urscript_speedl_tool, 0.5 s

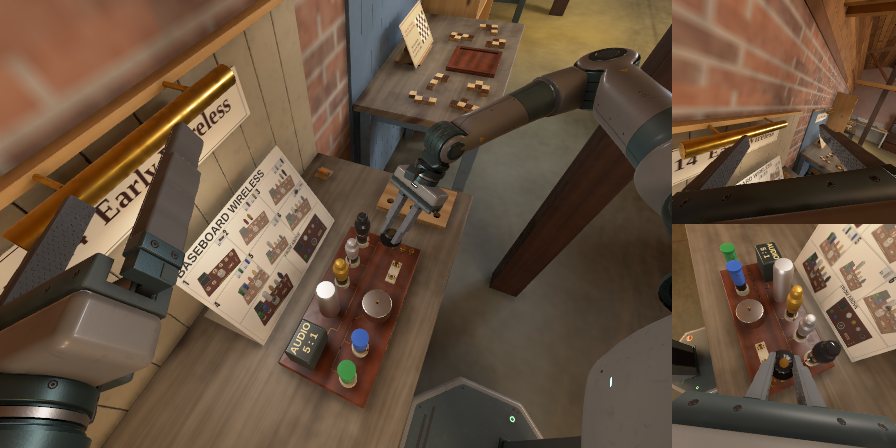R 95 668 451, -40 87 -28, -57 0 82, 31. L -194 183 190, -13 7 99, 90 -40 15, 128. Base. Camera 800, -6 81 59, 100 7 0

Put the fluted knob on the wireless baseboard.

speedl(in_tool([0.179, -0.122, 0.041, 0.24, -0.01, -0.45]), a=5) # right
rq_move(213) # right
speedl(in_tool([0.000, -0.001, 0.000, 0.00, 0.00, 0.00]), a=5) # left
rq_move(0) # left
set_base([0.000, 0.000, 0.000])
